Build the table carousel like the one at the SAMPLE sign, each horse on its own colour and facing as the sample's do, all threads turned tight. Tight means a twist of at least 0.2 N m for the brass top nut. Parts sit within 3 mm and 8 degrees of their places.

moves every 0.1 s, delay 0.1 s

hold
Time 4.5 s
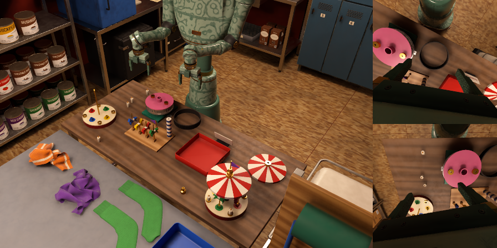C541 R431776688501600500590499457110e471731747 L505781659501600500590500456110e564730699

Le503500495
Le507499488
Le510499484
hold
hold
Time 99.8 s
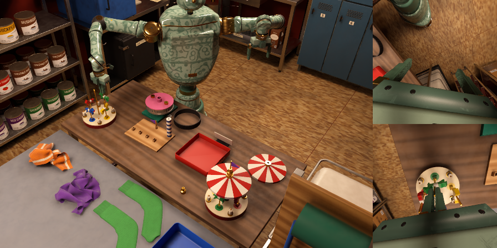C541 R375800667501600501586500449004e368719734 L606755697500600501598500520110e641724755

R500506500
R500505501
R501505501
R501505500
R500506500
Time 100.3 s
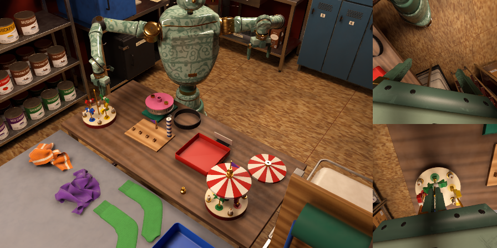C541 R375803667501600501586500448004e368719733 L606755697500600501598500520110e641724755

R500506500
R500505500
R500505501
R500505501
hold
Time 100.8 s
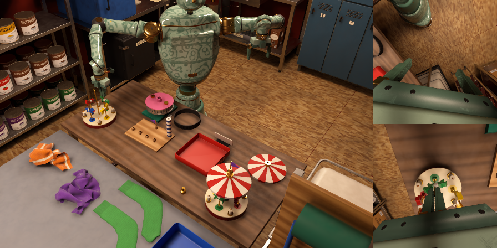C541 R375806667501600501586500449004e368720732 L606755697500600501598500520110e641724755

hold
hold
R499500500500500500500
hold
hold
R500500500
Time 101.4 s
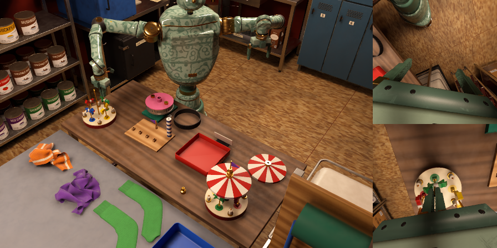C541 R375806667501600501586500449004e368720732 L606755697500600501598500520110e641724755

hold
R500500500500500500516
hold
hold
hold
R500497500
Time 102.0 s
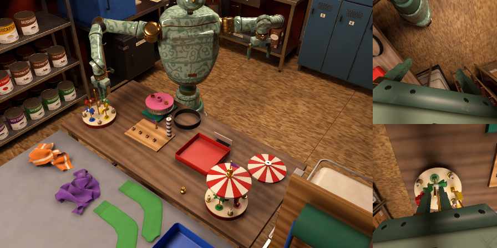C541 R375806667501600501586500449020e368720732 L606755697500600501598500520110e641724755

R500491500
R503483499
R507476497
R518475491501499500503
R531480483501498500500
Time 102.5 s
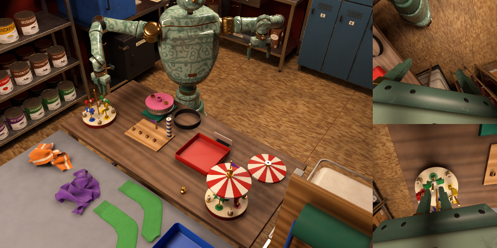C541 R378797665500600501586500449023e368718733 L606755697500600501598500520110e641724755

R542487476500496500503
R546492473500495500500
R549495473500495500504
R549497473500495500500
R549499473500494500503
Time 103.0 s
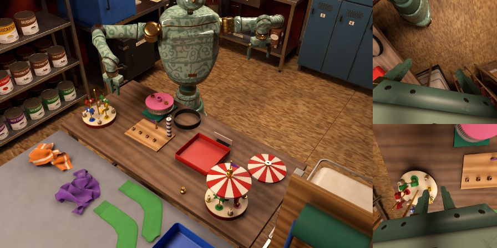C541 R399793653500600501589501455030e369726720 L606755697500600501598500520110e641724755

R548500473500494499500
R549501473500494499503e520531455
R549501472500494500500e525525454
R548502473500494500504e529521455
R549503473500495500500e532519458
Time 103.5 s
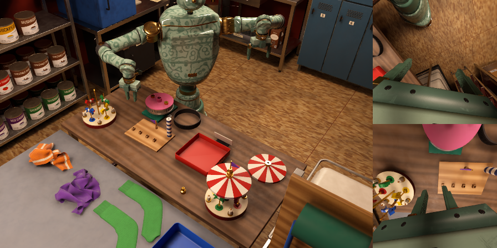C541 R428793637500600502594501466040e381745692 L606755697500600501598500520110e641724755

R549503473499495500503e535516460
R548502473499494500500e538513463
R548503474499494500503
R549504473499494499500
R548506474500495499503
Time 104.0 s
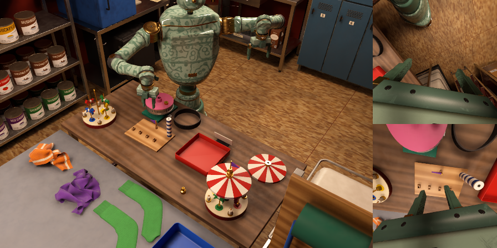C541 R451795625500600502597501475046e397751675 L606755697500600501598500520110e641724755

R547506473500495500500
R544507475499496500500
R538509479499497500500
R529509484
R517509490499499499500
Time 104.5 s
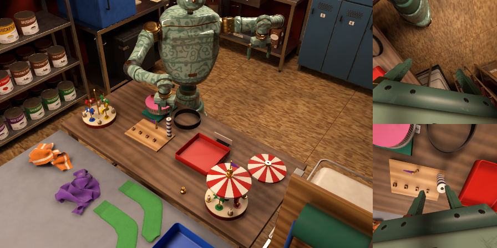C541 R475799612499600502598501482049e425754662 L606755697500600501598500520110e641724755

R508508495
hold
hold
hold
hold
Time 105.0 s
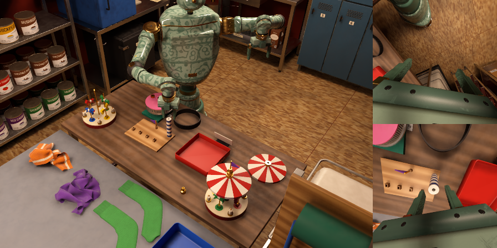C541 R477801610500600501598500483049e427755662 L606755697500600501598500520110e641724755

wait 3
R498503500
R497507501
R497512501e500510503
R498514500
R500512500
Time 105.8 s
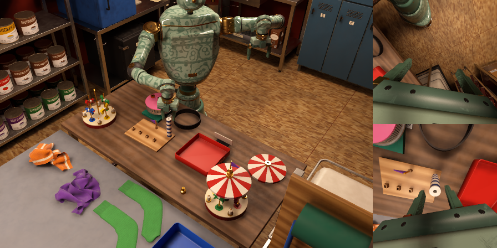C541 R476805611500600502598500483049e427757662 L606755697500600501598500520110e641724755

R500507500
R500503501
hold
hold
R500499500500500500460
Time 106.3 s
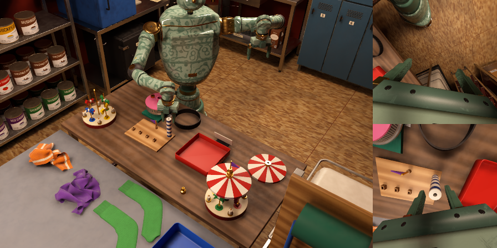C541 R476808611500600501598500483049e427759663 L606755697500600501598500520110e641724755

R500499500500500500460
R500499501500500500463
hold
hold
hold
R500492500
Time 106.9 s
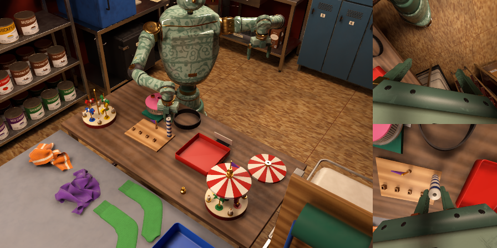C541 R476807611500600501598500483027e427759663 L606755697500600501598500520110e641724755

R499483500
R497475501
R491472504
R478471509
R465471514
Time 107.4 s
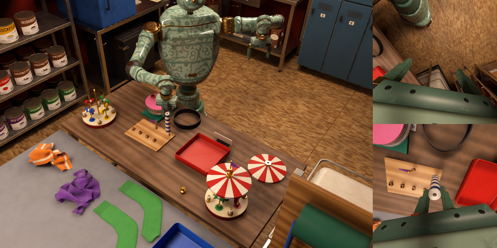C541 R472796612500600501598500483027e422753663 L606755697500600501598500520110e641724755

R455472518500499500500
R452474519
R451475520
R452476520501499500500e461487523
R450476520e463488526
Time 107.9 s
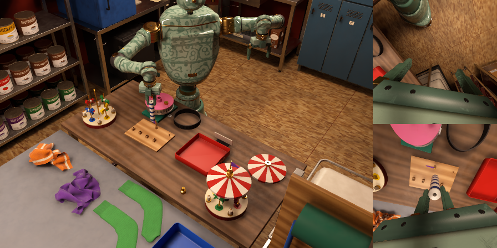C541 R450783620500600500599500484027e403746670 L606755697500600501598500520110e641724755

R450477520501499501500
R450477520500499501500
R451477520
R451477520500499500500
R450478520
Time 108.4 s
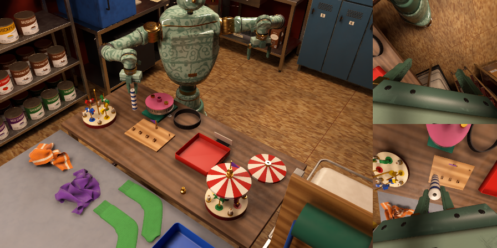C541 R422770631500600500599500486027e382737688 L606755697500600501598500520110e641724755

R449478520500499500500
R449478520
R449478520500499501500
R450480520
R450481520501499500500
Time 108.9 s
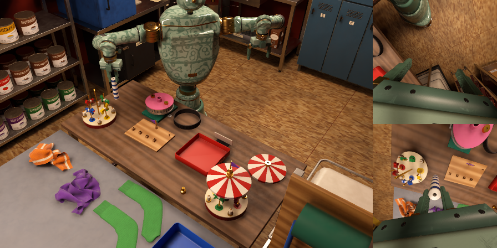C541 R398760640500600500599500487027e374732702 L606755697500600501598500520110e641724755

R450482520501499500500
R455485518500499501500
R461489515
R472495511
R483500507
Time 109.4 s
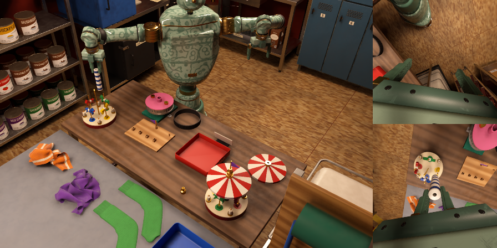C541 R375752648500600500599500489027e370729713 L606755697500600501598500520110e641724755

R492502503
hold
hold
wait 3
R501500501
hold
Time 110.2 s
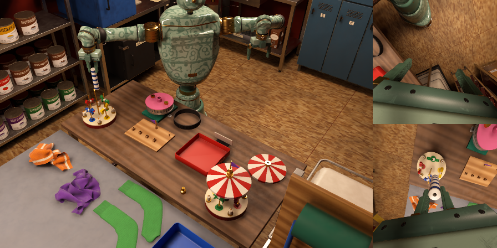C541 R372753649499600500599501489027e369729715 L606755697500600501598500520110e641724755

hold
hold
R499500501
R497500502
R495501503
R495501503
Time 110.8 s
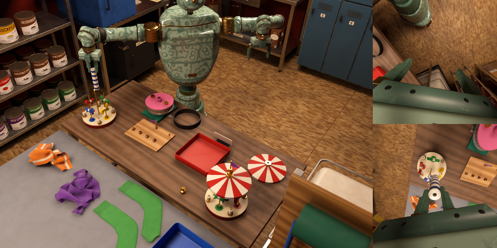C541 R371753650499600500599501489027e369729716 L606755697500600501598500520110e641724755

R495501503
R495501503
R495501504
R495501504
R495501503
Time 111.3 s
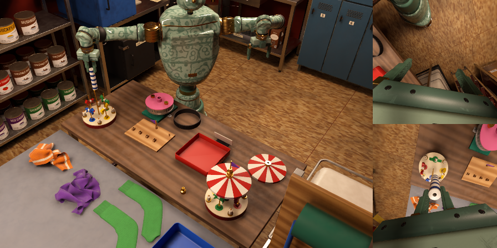C541 R369754652499600500599501489027e369729718 L606755697500600501598500520110e641724755

R495501503
R496501503
R496502503
R498504502
R499505501
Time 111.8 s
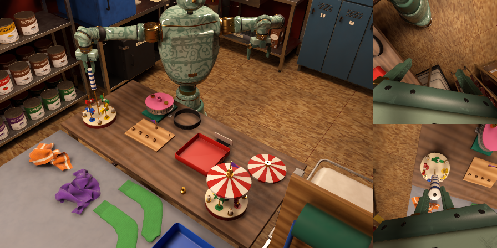C541 R366755653499600500599501489027e368729720 L606755697500600501598500520110e641724755

R500505500
R500505500
R500505500
R500506501
R500505501
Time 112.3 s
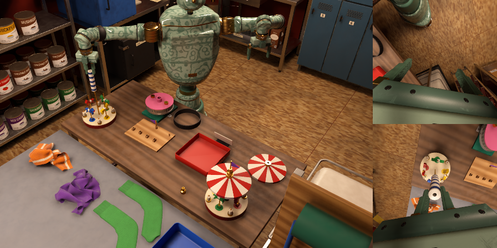C541 R366758653499600500599501489027e368729721 L606755697500600501598500520110e641724755

R500504501
R500505500
R499500500500500500500
hold
hold
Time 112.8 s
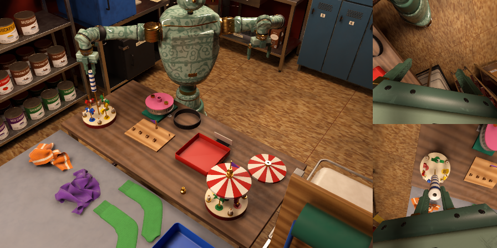C541 R366758653499600500599501489027e368729722 L606755697500600501598500520110e641724755

R500500500
hold
hold
hold
R501500500500500500500
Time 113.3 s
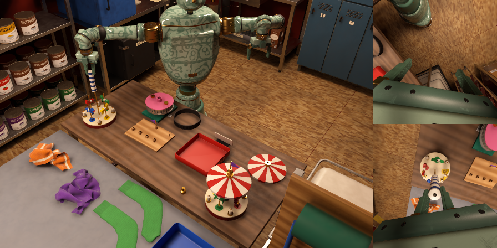C541 R366758653499600500599501489027e368729721 L606755697500600501598500520110e641724755

R502500500
R503500500
hold
R500500500
R498500501
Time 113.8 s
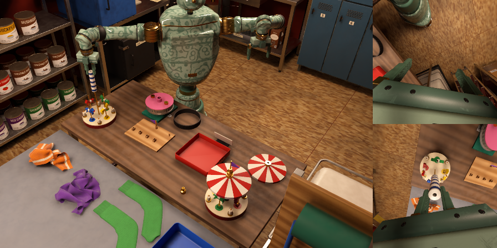C541 R367759653499600500599501489027e368729721 L606755697500600501598500520110e641724755

R497500501
R496500501
hold
R498501500
R500501500
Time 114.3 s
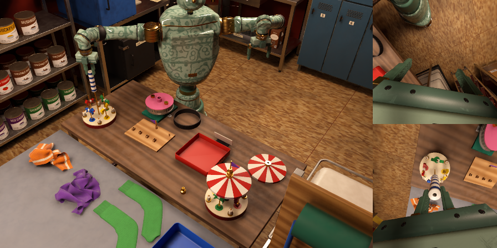C541 R366759653500600500599500489027e368729722 L606755697500600501598500520110e641724755

R501502500
R501502500
R501502500
hold
hold
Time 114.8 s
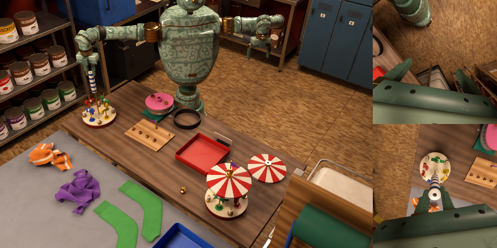C541 R366760653499600500599501489027e368729722 L606755697500600501598500520110e641724755

hold
R500504501
R500511501
R500520501
R500527501
R500531500
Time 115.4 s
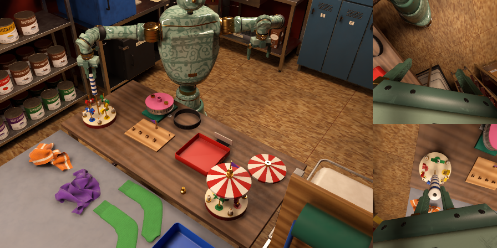C541 R366766653499600500599501489027e368729724 L606755697500600501598500520110e641724755

R500533500
R500534501
R500534501
R500534501
R500534502501500500500
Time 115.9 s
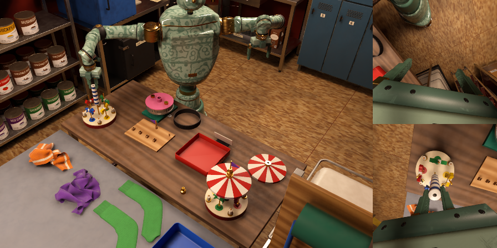C541 R366784653499600499599501489026e367730726 L606755697500600501598500520110e641724755

R500533502
R500531502
R500526502
R500521502
R501514502
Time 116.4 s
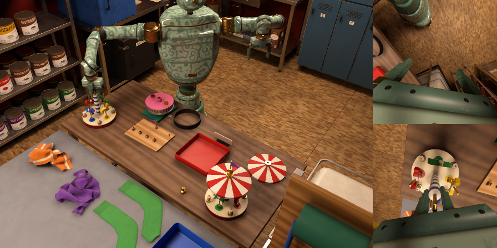C541 R366801653499600500599501489026e367731725 L606755697500600501598500520110e641724755

R501509502
R500504502
R500501502
hold
hold
R500500501500500500500
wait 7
R500500500500500500517
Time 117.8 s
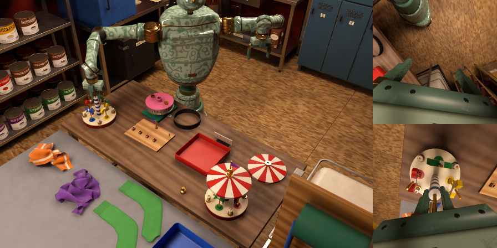C541 R367804653499600500599501489026e368731724 L606755697500600501598500520110e641724755

hold
R500499500
R500495501
R500491501
R500482501
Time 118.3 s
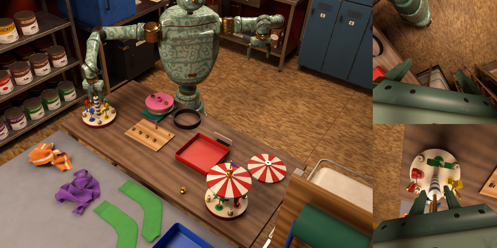C541 R367803653499600500599501489043e367731725 L606755697500600501598500520110e641724755

R500471501
R501462500
R501457500
R500459500
R500466500
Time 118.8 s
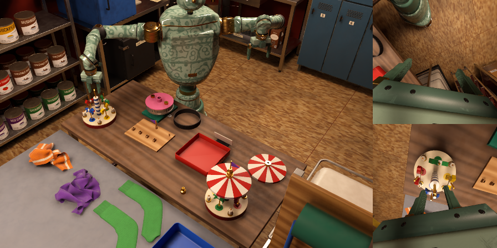C541 R367787653499600499599501489043e367729727 L606755697500600501598500520110e641724755

R500475500
R500484500
R500492500
hold
hold
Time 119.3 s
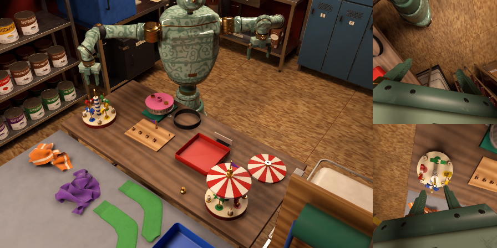C541 R367776653499600499599501489043e367728726 L606755697500600501598500520110e641724755

hold
B501501500
B503503500
B506506499
B509509498
B512513498
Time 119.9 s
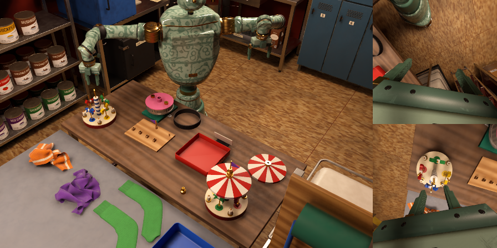C541 R368776652499600500599501489043e369728725 L607755696500600501598500520110e643724754

B515516498
B518518498
B521521497
B523523497
B526526497
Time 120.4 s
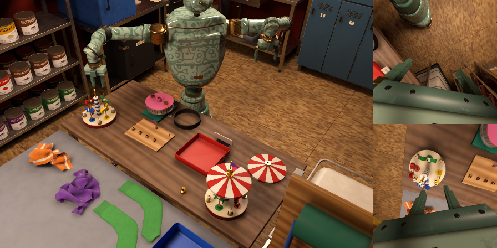C541 R378776646499600500599501488043e382728718 L618755688500600501598500519110e656724744

B527528497
B529530496
B531532495
B533533495
B534535495
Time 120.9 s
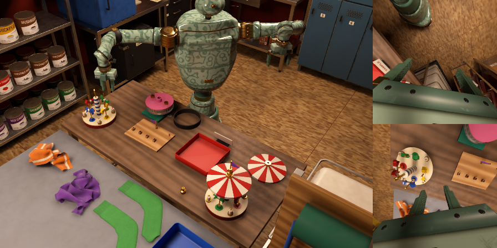C541 R395776636499600500599501487043e400728708 L635755674500600501598500518110e674724730

B535535496
B536536496
B536536495
B536537495
B535536495
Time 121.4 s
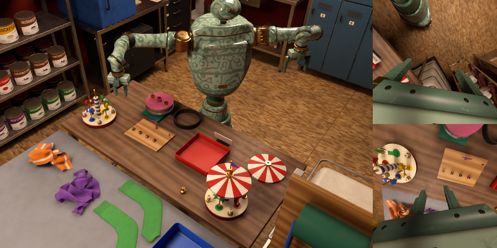C541 R415776623499600500599501485043e421728695 L656755657500600501599500516110e696724712

B535536495
B535535495
B534534496
B533533496
B531531496
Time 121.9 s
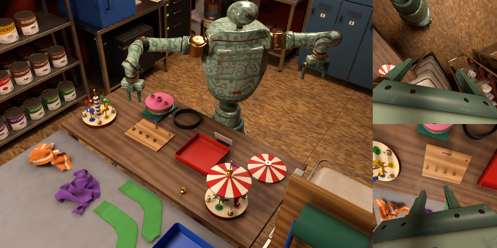C541 R435776611499600500599501483043e442728682 L677755640500600501599500515110e717724695

B529530496
B527528496
B525525496
B523523497
B520521498
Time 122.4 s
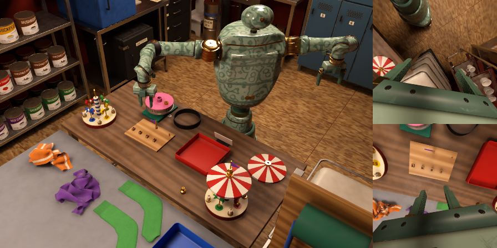C541 R450775600499600500598501482043e457728672 L692755626500600501599500513110e733724681

B517518498
B515515498
B512512498
B509509498
B506506499
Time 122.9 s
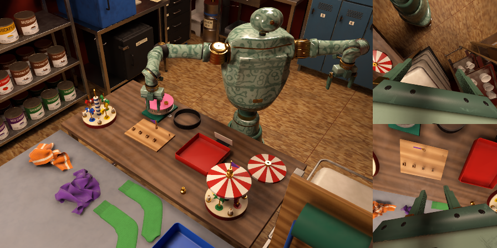C541 R458776595499600500598501481043e465728667 L701755619500600501599500512110e740724675

hold
hold
hold
hold
hold
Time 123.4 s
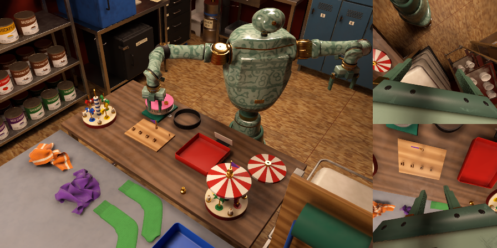C541 R460776594499600500598501481043e466728666 L702755618500600501599500512110e742724673

R507501498
R515504496
R529508491
R542512487500501500500
R553514484500502500500
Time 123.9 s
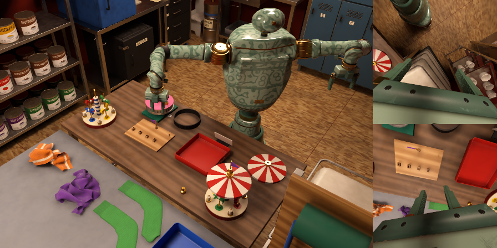C541 R468778591499600500598501481043e467729663 L702755618500600501599500512110e742724673

R559516482500502500503
R560516482500503499500
R560517482500503499500
R560517482500503499500
R560516481500503499500
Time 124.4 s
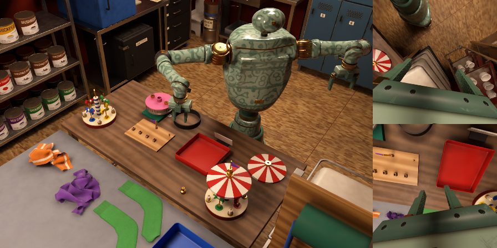C541 R496786583499600500597501476046e468733651 L702755618500600501599500512110e742724673

R560516481500503499500e517513456
R560517482500503500503
R560516482500503500500
R560516482500503499500
R560516481500503499500
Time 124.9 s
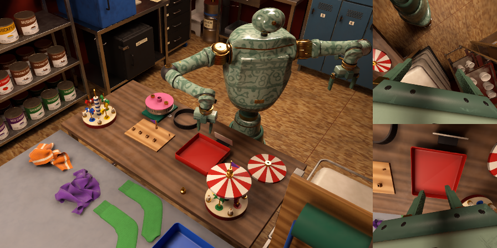C541 R531796573499600501596501471049e482742623 L702755618500600501599500512110e742724673

R560517482499503499503
R560517482499503500500
R559517482500503500500
R560517481500503499500
R559518481499503499500
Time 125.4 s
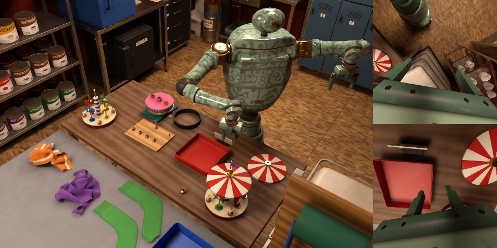C541 R559804565499600501594501466052e500747606 L702755618500600501599500512110e742724673

R558518481499503499500
R558519482499503499503
R558520482499503499500
R555520483
R546519485500501500500
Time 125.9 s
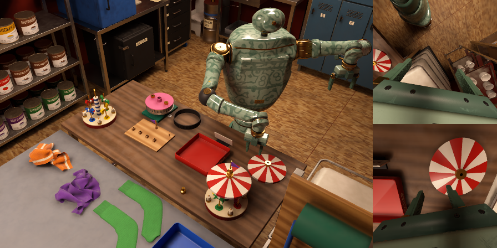C541 R594815555500600502592501460055e536755594 L702755618500600501599500512110e742724673

R536517488
R523513492499501499500
R512510495
R504506497
hold
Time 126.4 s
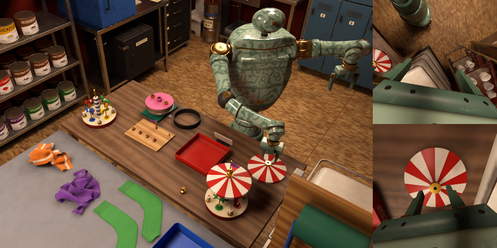C541 R608823551500600502591500459055e551757595 L702755618500600501599500512110e742724673

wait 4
R499499500
hold
R499499500
hold
hold
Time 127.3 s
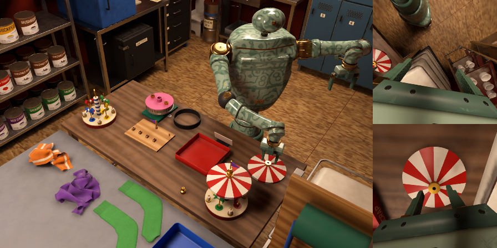C541 R608823550501600501591500459055e551757595 L702755618500600501599500512110e742724673

R500503501
R500507502
R500511502
R500512501
R499510500
R499507500
